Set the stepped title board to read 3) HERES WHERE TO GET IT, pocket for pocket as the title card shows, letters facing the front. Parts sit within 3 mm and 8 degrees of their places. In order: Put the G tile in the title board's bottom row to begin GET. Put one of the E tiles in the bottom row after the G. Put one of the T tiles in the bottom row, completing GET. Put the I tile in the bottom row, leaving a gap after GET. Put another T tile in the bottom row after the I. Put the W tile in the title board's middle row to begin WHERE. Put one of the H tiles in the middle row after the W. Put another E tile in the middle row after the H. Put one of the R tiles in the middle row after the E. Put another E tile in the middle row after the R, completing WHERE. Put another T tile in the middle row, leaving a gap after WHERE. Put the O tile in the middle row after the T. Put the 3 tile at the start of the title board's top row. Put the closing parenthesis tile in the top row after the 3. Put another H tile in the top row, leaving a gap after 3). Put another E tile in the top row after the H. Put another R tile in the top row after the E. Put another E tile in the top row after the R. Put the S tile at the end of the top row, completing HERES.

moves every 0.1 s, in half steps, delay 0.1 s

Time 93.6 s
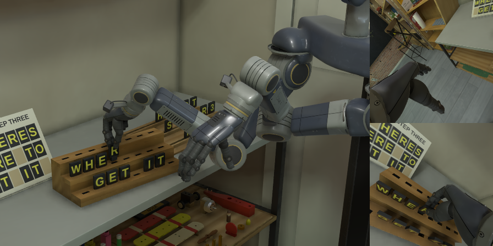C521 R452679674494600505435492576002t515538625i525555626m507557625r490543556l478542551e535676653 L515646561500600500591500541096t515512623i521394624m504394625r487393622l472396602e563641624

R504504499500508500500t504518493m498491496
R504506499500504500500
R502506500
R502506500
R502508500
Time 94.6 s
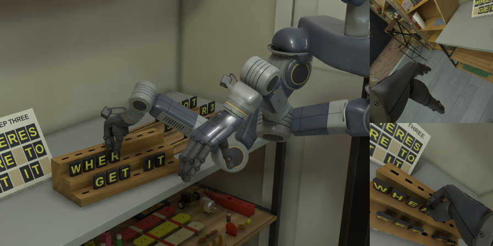C521 R452684674495600506439492579002t515538625i525555626m506556625r490543556l478542551e537678653 L515646561500600500591500541096t515512623i521394624m504394625r487393622l472396602e563641624

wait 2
Rt501509497i498495498m500496498
Rt499500500i500499500m500499500
Rt500499500i500502500m500502500
R502498500t500498500i500503500m500503500
R502496500t501497500i500504500m500504500
R502492500t500492500i500508500m500508500r500499502l500499501
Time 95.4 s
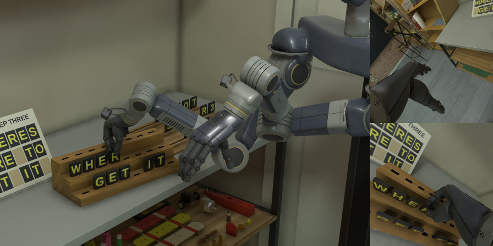C521 R452684674495600506439493579007t515536625i524558626m506559625r490543556l478542551e537678654 L515646561500600500591500541096t515512623i521394624m504394625r487393622l472396602e563641624

R504480499m500505500r500497503l501497503
R506470501t500495500r500498506l500499504
R514466514i499501500r500499504l500499503
R524468531500498500500l501499506
R537478550500496500500r500500502
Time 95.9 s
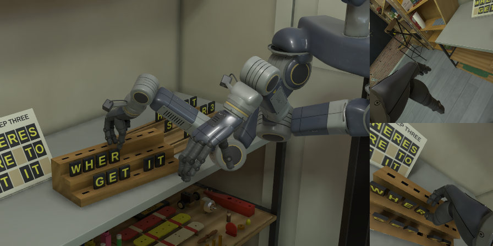C521 R454678677495600506439492579021t515528625i524565626m506565625r490541561l478540555e535677653 L515646561500600500591500541096t515512623i521394624m504394625r487393622l472396602e563641624

R548488562500496500500t500501500r500500502
R556496571500494500500r500500502
R558500577500494500500r500500502
R559502581502494500500r500500502
R561502581502494500500r500500502
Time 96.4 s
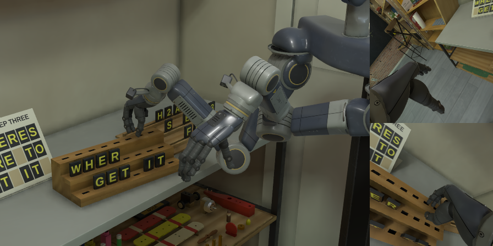C521 R467676696494600505435492575020t515529625i524565626m506565625r490540564l479539559e540682660 L515646561500600500591500541096t515512623i521394624m504394625r487393622l472396602e563641624

R561502581500494500500
R561504581500492500500
R563504581500492500500
R563502583500494500500
R561502583500494500500
